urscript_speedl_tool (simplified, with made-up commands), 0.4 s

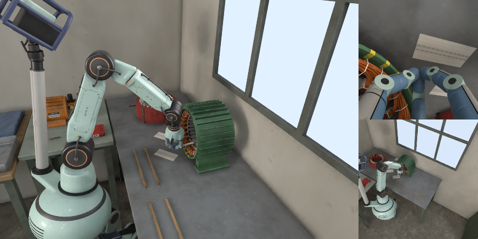R -1 739 1019, 5 95 30, -76 -16 63, 0, tips 0 -6 147, 7 4 148, -6 5 148. Base. Camera 810, 1 50 87, 100 -2 0

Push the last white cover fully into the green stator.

speedl(in_tool([-0.069, -0.036, -0.004, 0.13, -0.21, 0.00]), a=5)
rq_move(255)
set_thumb([0.000, 0.003, 0.000])
set_index([-0.003, -0.002, -0.001])
set_middle([0.003, -0.001, 0.001])
set_base([0.000, 0.000, 0.000])
